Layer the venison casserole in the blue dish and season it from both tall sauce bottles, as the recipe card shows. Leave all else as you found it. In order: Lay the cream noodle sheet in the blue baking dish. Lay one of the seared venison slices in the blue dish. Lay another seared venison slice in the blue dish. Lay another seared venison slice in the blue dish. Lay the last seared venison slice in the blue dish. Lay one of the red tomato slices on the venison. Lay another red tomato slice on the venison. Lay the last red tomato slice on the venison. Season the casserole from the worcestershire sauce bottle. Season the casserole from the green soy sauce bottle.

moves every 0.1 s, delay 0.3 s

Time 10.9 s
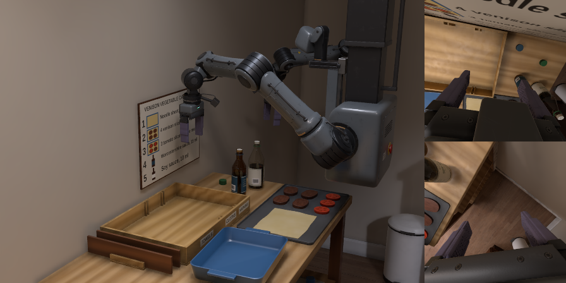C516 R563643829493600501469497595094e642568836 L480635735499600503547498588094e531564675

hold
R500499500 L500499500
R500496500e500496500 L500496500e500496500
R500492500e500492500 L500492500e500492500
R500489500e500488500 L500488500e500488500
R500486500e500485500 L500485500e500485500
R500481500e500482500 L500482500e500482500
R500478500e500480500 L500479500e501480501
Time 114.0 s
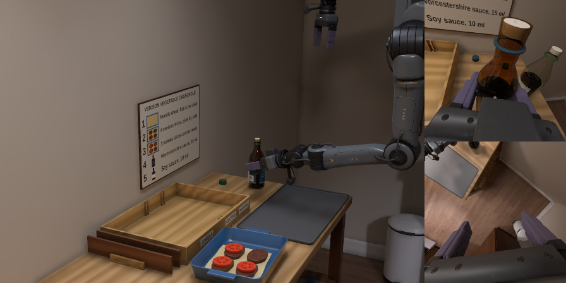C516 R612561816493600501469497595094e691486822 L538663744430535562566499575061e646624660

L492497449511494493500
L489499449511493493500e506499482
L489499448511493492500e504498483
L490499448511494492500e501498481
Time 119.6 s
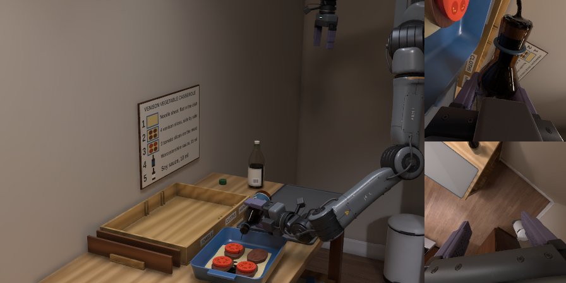C516 R612561816493600501469497595094e691486822 L527671652429505571478403485061e633621621

hold
hold
hold
hold
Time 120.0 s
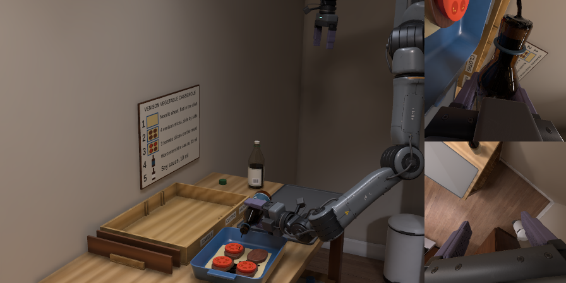C516 R612561816493600501469497595094e691486822 L527671652429505571478403485061e633621621

hold
hold
L499499500499500500500
L499499500495500502500
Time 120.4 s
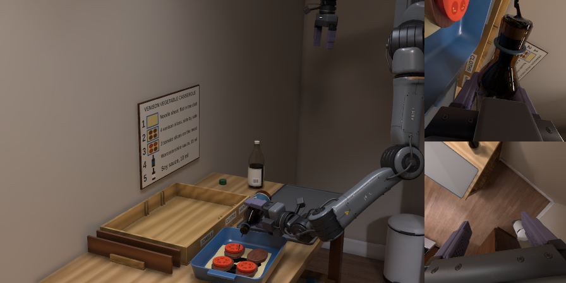C516 R612561816493600501469497595094e691486822 L527671652429505571478403485061e633621621

L500499500491500504500
L500499500487500506500
L500498499485500507500
L500498499484500507500
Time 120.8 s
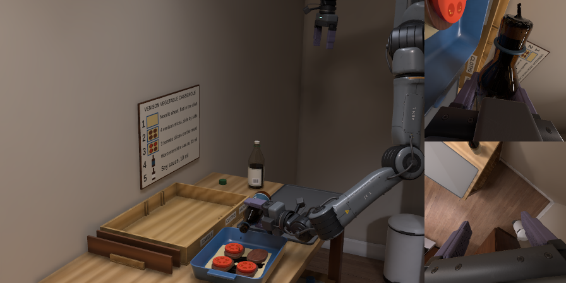C516 R612561816493600501469497595094e691486822 L527671652429508570480402491061e634621621

L499497499483500507500
L499496499483500508500
L499494499484500508500
L500493499484500507500
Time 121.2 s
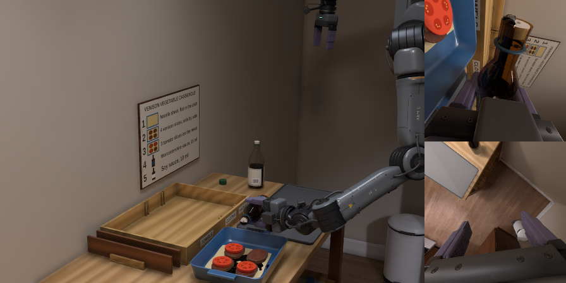C516 R612561816493600501469497595094e691486822 L527670652428516568491401514061e639621621

L499492499484500507500
L500491499484500507500
L500490499484500507500
L500489498485500507500
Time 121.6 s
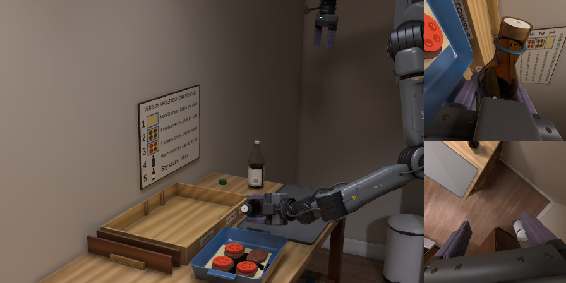C516 R612561816493600501469497595094e691486822 L527668651426525562502408539061e645621621

L499489498487500506500
L499494499492500504500
hold
L500499500
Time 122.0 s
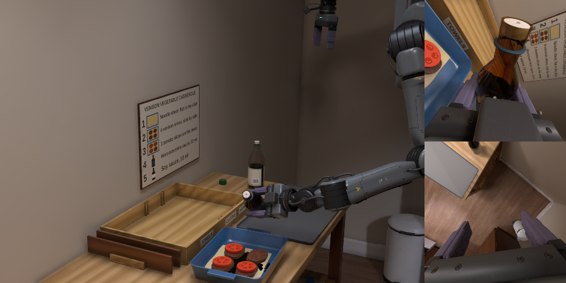C516 R612561816493600501469497595094e691486822 L527664651423531556511421560061e651620621

hold
hold
hold
hold
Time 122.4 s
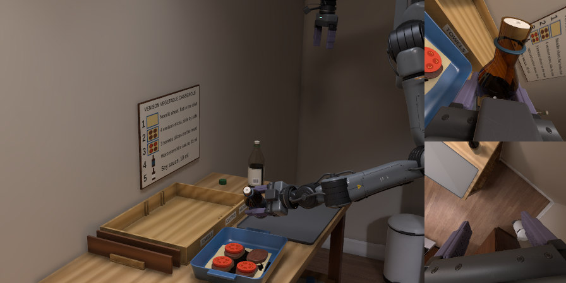C516 R612561816493600501469497595094e691486822 L526663651422531554513424563061e652620621

hold
hold
hold
hold
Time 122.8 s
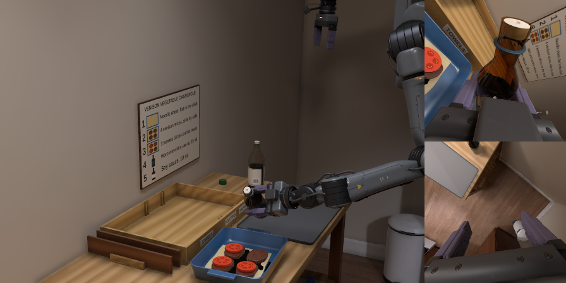C516 R612561816493600501469497595094e691486822 L527663651422531554513424563061e652620621

hold
hold
hold
hold
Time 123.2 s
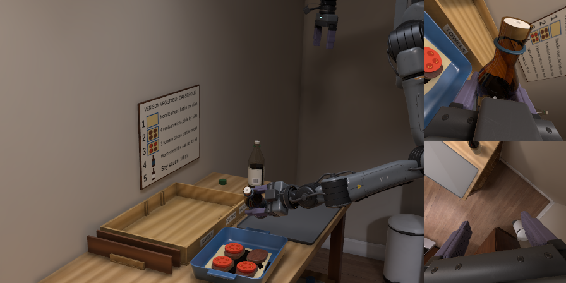C516 R612561816493600501469497595094e691486822 L526663651422531554513424563061e652620621

hold
hold
hold
hold
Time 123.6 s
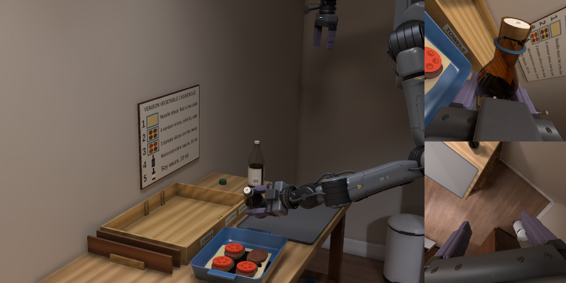C516 R612561816493600501469497595094e691486822 L526663651422531554513424563061e652620621

hold
hold
hold
hold
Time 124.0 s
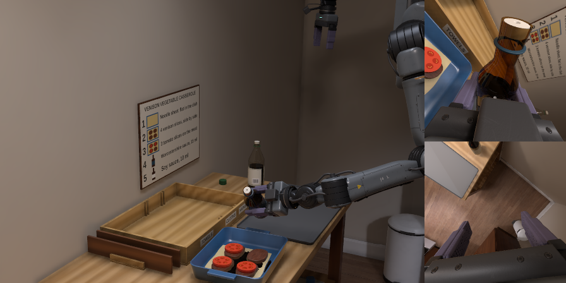C516 R612561816493600501469497595094e691486822 L526663651422531554513424563061e652620621

hold
hold
hold
hold
